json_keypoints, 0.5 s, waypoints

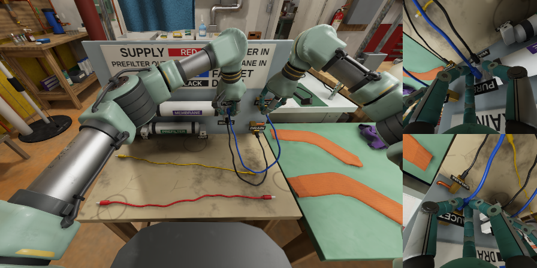R 608 -241 210, 21 20 -96, -20 97 16, 7, tips 0 -22 145, 7 2 148, -4 0 145. L 603 -116 207, 24 -16 -96, 10 98 -14, 18, tips 0 34 146, 8 -4 147, -7 -4 146. Base. Head 0 41. Camera 111 -3 527, 75 0 -66, 0 -100 0
{"right": {"points": [582.9, -265.9, 324.8, 610.4, -254.2, 207.8, 605.0, -228.5, 212.1], "thumb": [0.0, -22.5, 145.0], "index": [6.9, 2.3, 147.6], "middle": [-4.1, -0.5, 145.4]}, "left": {"points": [573.6, -96.2, 321.4, 604.9, -96.9, 204.0, 600.9, -134.3, 209.3], "thumb": [0.0, 34.4, 145.8], "index": [7.5, -3.5, 147.0], "middle": [-7.0, -4.3, 146.3]}, "base": [0.0, 0.0, 0.000], "head": [-0.001, 0.720]}

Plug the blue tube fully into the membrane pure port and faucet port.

{"right": {"points": [582.8, -265.1, 321.1, 611.5, -263.1, 202.2, 602.1, -217.5, 210.1], "thumb": [0.0, -49.6, 142.0], "index": [6.9, 4.3, 146.6], "middle": [-7.1, 3.5, 146.4]}, "left": {"points": [574.0, -96.0, 321.4, 604.9, -98.0, 204.1, 601.3, -132.6, 209.0], "thumb": [0.0, 34.0, 145.9], "index": [7.3, -3.6, 147.0], "middle": [-5.6, -2.6, 145.4]}, "head": [0.000, 0.720]}
